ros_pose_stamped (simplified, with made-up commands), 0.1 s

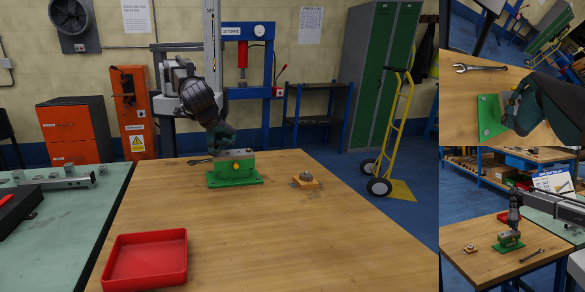R 594 298 97, 0 0 -100, -91 41 0, 0, tips 19 32 105, 19 61 104, 7 33 70, -8 28 65, -18 30 57. Base. Camera 1295 414 394, -92 -15 -36, -15 99 -2
pose: {position: {x: 0.5944, y: 0.2980, z: 0.0969}, orientation: {x: 0.542, y: -0.840, z: -0.002, w: 0.001}}
gripper: {position: 0.0002}
thumb: {thumb_x: 0.0189, thumb_y: 0.0319, thumb_z: 0.1051}
index: {index_x: 0.0185, index_y: 0.0613, index_z: 0.1044}
middle: {middle_x: 0.0071, middle_y: 0.0327, middle_z: 0.0700}
ring: {ring_x: -0.0081, ring_y: 0.0283, ring_z: 0.0650}
little: {little_x: -0.0178, little_y: 0.0305, little_z: 0.0566}
base: {forward: 0.0000, left: 0.0000, turn_left: 0.000}

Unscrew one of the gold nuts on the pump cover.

pose: {position: {x: 0.5936, y: 0.2984, z: 0.0964}, orientation: {x: 0.475, y: -0.880, z: 0.003, w: 0.002}}
gripper: {position: 0.0013}
thumb: {thumb_x: 0.0186, thumb_y: 0.0318, thumb_z: 0.1048}
index: {index_x: 0.0186, index_y: 0.0615, index_z: 0.1041}
middle: {middle_x: 0.0071, middle_y: 0.0329, middle_z: 0.0699}
ring: {ring_x: -0.0081, ring_y: 0.0283, ring_z: 0.0645}
little: {little_x: -0.0167, little_y: 0.0305, little_z: 0.0566}
base: {forward: 0.0000, left: -0.0001, turn_left: 0.000}
